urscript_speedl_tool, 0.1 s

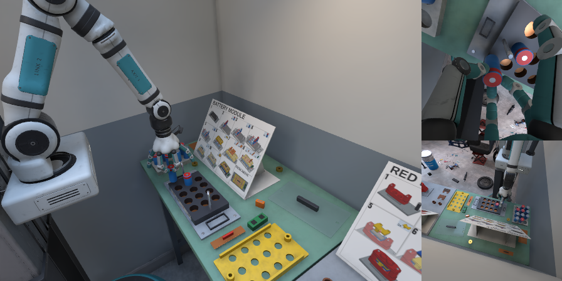R -213 539 768, -1 100 1, 12 1 -99, 26, tips 0 -20 146, 89 -29 145, 13 18 147, -13 17 146, -89 -29 145. Base. Camera 656, -5 49 87, 100 10 0

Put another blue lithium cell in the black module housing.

speedl(in_tool([0.043, 0.103, 0.021, 0.03, 0.02, -0.20]), a=5)
rq_move(236)
set_thumb([0.000, 0.000, 0.000])
set_index([0.000, 0.000, 0.000])
set_middle([0.000, 0.000, 0.000])
set_ring([0.000, 0.000, 0.000])
set_little([0.000, 0.000, 0.000])
set_base([0.000, 0.000, 0.00])
